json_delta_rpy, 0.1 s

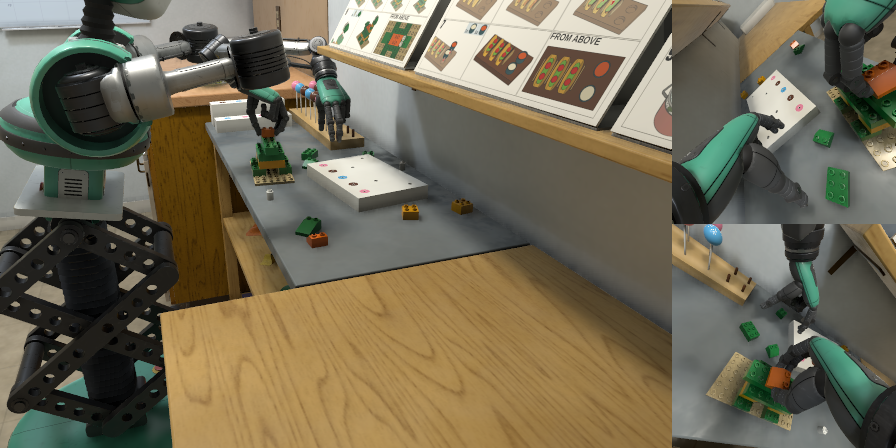R 427 112 927, 1 -2 -100, 99 -17 1, 25, tips 15 26 124, 24 66 125, 7 67 125, -10 42 56, -22 42 51. L 591 124 904, -1 -1 -100, -1 100 -1, 96, tips 15 12 123, 24 -106 124, 6 -107 125, -10 -40 66, -22 -39 60. Base. Camera 161 -1233 1267, 29 87 -40, 95 -32 -1

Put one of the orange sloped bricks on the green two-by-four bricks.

{"right": {"position": {"x": 0.5, "y": -0.2, "z": -1.0}, "rotation": {"roll": -0.2, "pitch": -0.1, "yaw": -0.3}, "grip": 0.11}}
